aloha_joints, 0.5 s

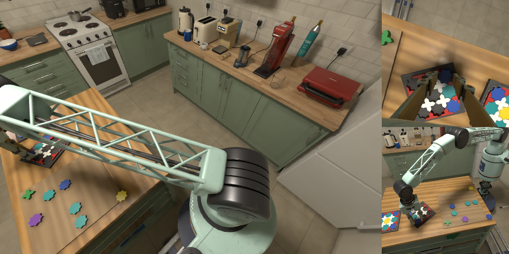R joints -33 75 41 1 64 -69, 940 583 48, -1 1 -100, 98 20 0, 51. Torso joints 262. Base. Camera 34 161 821, 43 -40 -81, -68 -73 0
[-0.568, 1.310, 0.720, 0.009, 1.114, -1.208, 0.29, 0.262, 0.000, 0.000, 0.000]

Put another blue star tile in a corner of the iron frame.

[-0.568, 1.310, 0.723, 0.009, 1.109, -1.208, 0.35, 0.262, 0.000, 0.000, 0.000]
